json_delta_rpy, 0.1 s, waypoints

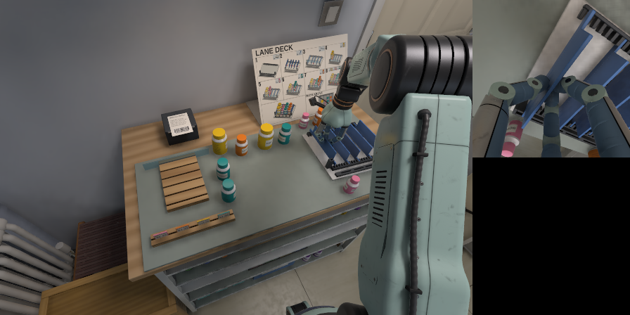R 489 -298 937, 0 5 -100, -4 -100 -5, 1, tips 0 -11 146, 6 4 146, -6 4 146. Base. Head -19 50. Camera 46 185 1518, 61 -21 -76, -32 -95 0

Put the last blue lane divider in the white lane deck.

{"arm": {"position": {"x": -1.5, "y": -0.2, "z": -5.9}, "rotation": {"roll": -2.4, "pitch": 2.4, "yaw": 0.0}, "thumb": {"thumb_x": 0.0, "thumb_y": 11.2, "thumb_z": -5.3}, "index": {"index_x": -12.0, "index_y": -7.5, "index_z": -8.3}, "middle": {"middle_x": 13.2, "middle_y": -8.2, "middle_z": -8.5}}, "base": {"forward": 0.0, "left": 0.2, "turn_left": 0.0}, "head": {"pan": 0.5, "tilt": 0.0}}
